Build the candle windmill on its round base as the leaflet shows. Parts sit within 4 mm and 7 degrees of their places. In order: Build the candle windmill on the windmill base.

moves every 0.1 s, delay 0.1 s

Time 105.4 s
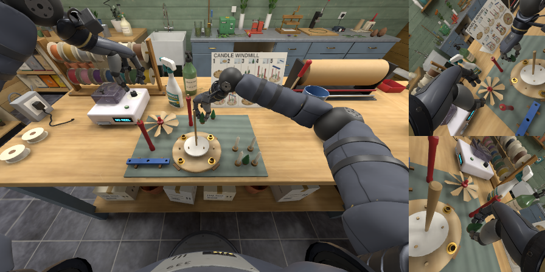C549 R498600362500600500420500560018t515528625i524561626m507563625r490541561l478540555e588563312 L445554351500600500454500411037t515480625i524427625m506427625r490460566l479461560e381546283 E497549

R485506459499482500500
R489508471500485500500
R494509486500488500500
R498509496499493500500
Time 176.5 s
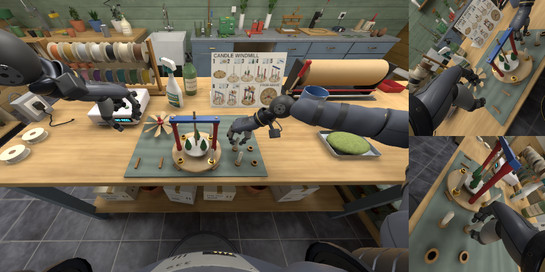C549 R537616341500600500404500526015t515531624i524562625m506560625r490540566l479539560e622552288 L446567321500600500455500411039t515480625i524426625m506426626r490460566l478461560e369548264 E497549

Rt500504500i500495500m500495500
Rt500504500i500495500m500495500
Rt500504500i500495500m500495500
R500498500t500502499i499499499m500499499
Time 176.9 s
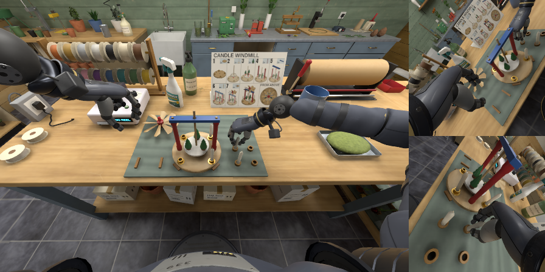C549 R537616341499600500404500526006t515535625i524557626m506555626r490540566l479539560e621552288 L446567321500600500455500411039t515480625i524426625m506426626r490460566l478461560e369549264 E497549

R500494500t500505498i499499499m500499499r500500498l500500498
R500490500r500500497
R500488500t500504499l501500497
R500488499r500500497
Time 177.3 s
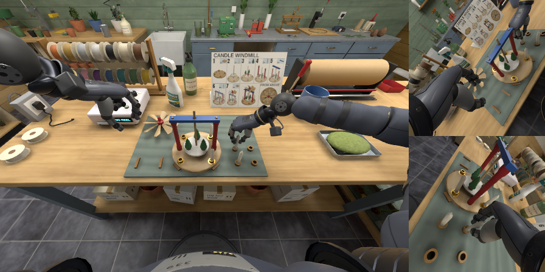C549 R537613341499600500404499526005t515536624i524558625m507555625r490540564l478539558e622551288 L446567321500600500455500411039t515480625i524426625m506426626r490460566l478461560e369549264 E497549

R500491499
Rr500501498l500501498
R500499501
hold
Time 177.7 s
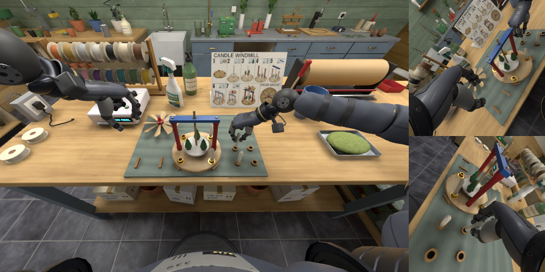C549 R537610341499600500404500526005t515535624i524558625m507555625r490540561l479540555e622550288 L446567321500600500455500411039t515480625i524426625m506426626r490460566l478461560e369549264 E497549

hold
hold
R496494506500497500500t501506498i499496499m499497498r500501499
R491488515500495500500t501507498r500501498l500501498
R484484526500494500500t501508498i499495499m500496498r500500497
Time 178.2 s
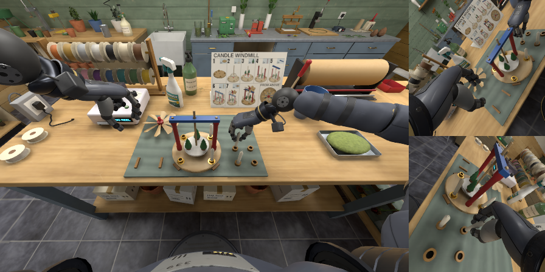C549 R536609342499600500403499525005t515535624i524557625m506555625r490541561l479540555e621550289 L446567321500600500455500411039t515480625i524426625m506426626r490460566l478461560e369549264 E497549

R477483535500493500500m500497499r500501497l500501498
R471483538500492500500i499495498l500501498e461494534
R467484536500491500500t501508498i499494498r499501498
R462487529500488500500t501510497m500496498
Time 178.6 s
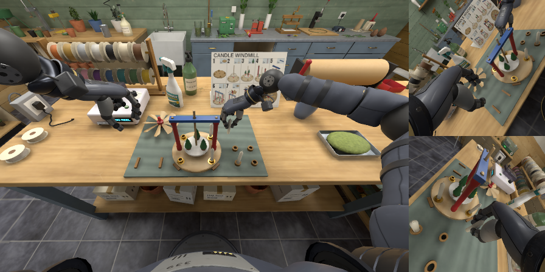C549 R527601356499600499401499514004t515536624i524557626m506554625r490542558l478541552e608548301 L446566321499600500455500411039t515480625i524426625m506426626r490460566l478461560e369548264 E497549

R458492521500486501500i499494498
R454497510500485501500r500501499e450503524
R451501500500485500500e454502517
R450505491500486500500l500500499e457504513
